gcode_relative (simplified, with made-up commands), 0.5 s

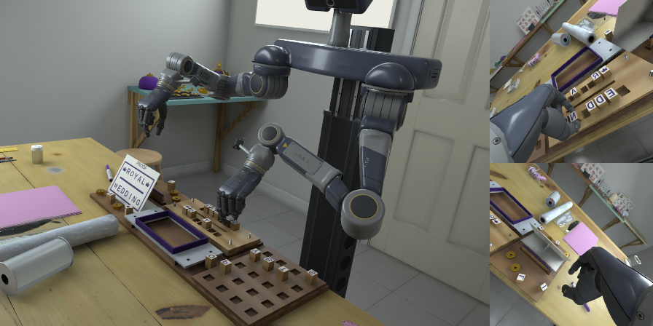R 415 -361 184, 0 0 -100, 98 18 0, 13, tips 15 27 124, 15 67 126, 7 43 74, -10 40 66, -22 39 60. L 409 24 51, 0 1 -100, -100 -2 0, 8, tips 15 -30 124, 16 -61 125, 7 -44 64, -10 -41 57, -22 -41 53. Base. Camera 1062 742 530, -66 -69 -32, -74 66 10

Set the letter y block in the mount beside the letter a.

T1 G91 G1 X0.0 Y0.0 Z0.0 A0.0 B0.0 C0.0 S12.2
T2 G91 G1 X8.4 Y28.4 Z22.2 A0.0 B0.0 C0.0 S11.3
T2 M100 (thumb) 0.0 2.7 0.1
T2 M100 (index) -0.8 -3.8 0.1
T2 M100 (middle) 0.1 3.0 3.4
T2 M100 (ring) 0.1 -0.6 3.6
T2 M100 (little) -0.3 -0.1 1.5
